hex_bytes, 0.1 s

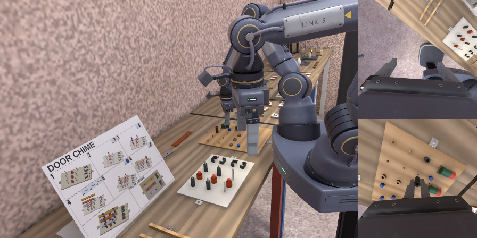R 195 579 1329, 0 100 0, 1 0 100, 14. L 127 292 578, 0 100 0, 2 0 100, 110. Base. Camera 651, -3 38 93, 100 9 0

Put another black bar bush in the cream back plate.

81570F769800800800FF3800800800800800800000800800800
